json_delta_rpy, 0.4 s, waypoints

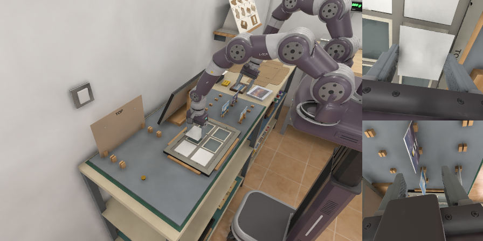R 442 -213 140, 18 29 -94, -98 1 -19, 62. L 504 208 59, 0 0 -100, 100 -3 0, 75. Base. Camera 121 913 758, 44 -65 -62, -83 -56 0

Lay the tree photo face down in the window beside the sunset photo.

{"right": {"position": {"x": 18.2, "y": -22.8, "z": -14.3}, "rotation": {"roll": 0.2, "pitch": 5.6, "yaw": -0.5}, "grip": 0.24}, "left": {"position": {"x": -0.4, "y": -1.8, "z": -14.2}, "grip": 0.78}, "base": {"forward": 0.1, "left": -0.2, "turn_left": 0.0}}
